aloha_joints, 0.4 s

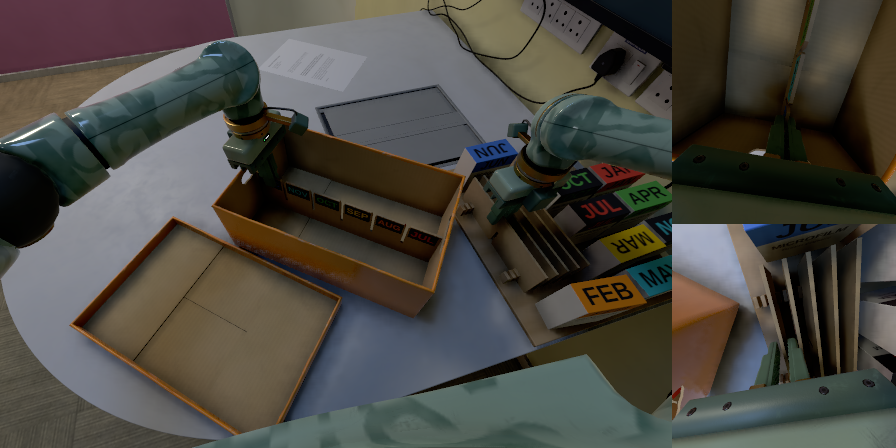R joints 61 74 -67 114 103 -96 63, 414 -380 73, 0 0 -100, 9 -100 0, 13. L joints 85 9 -82 63 112 -104 -40, 571 32 96, -5 -8 -100, -82 58 -1, 3. Torso joints 272. Base. Head -11 57. Camera 162 -14 543, 53 -11 -84, -20 -98 0
[1.484, 0.161, -1.436, 1.103, 1.954, -1.806, -0.697, 0.03, 1.062, 1.297, -1.177, 1.989, 1.798, -1.671, 1.093, 0.12, 0.272, 0.000, 0.000, 0.000, -0.199, 1.001]

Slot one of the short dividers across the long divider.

[1.484, 0.161, -1.436, 1.103, 1.954, -1.806, -0.698, 0.00, 1.064, 1.296, -1.177, 1.986, 1.801, -1.673, 1.091, 0.00, 0.273, 0.000, 0.000, 0.000, -0.199, 1.000]
